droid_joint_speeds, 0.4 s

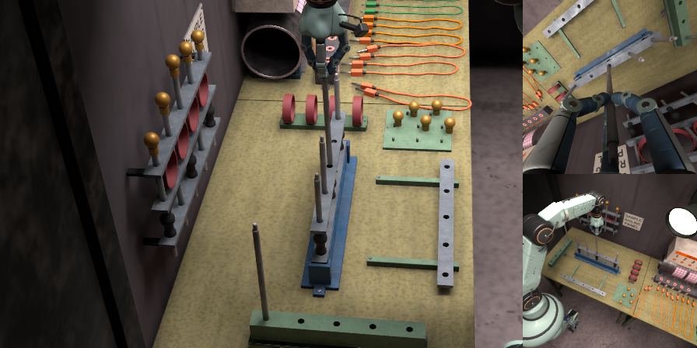R joints 17 22 71 2 81 -46, 517 -150 397, 0 0 -100, 87 49 0, 5, tips 0 -9 146, 9 6 146, -10 6 146. Torso joints 289. Base. Camera 322 1302 1319, 18 -76 -63, -98 -17 -8

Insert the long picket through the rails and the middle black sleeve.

[0.00, 0.01, 0.08, 0.00, -0.09, -0.01, 0.84, 0.000, 0.000, 0.000, 0.000, 0.000, 0.000, 0.000, 0.000, 0.000, 0.000, 0.000, 0.000, 0.000]
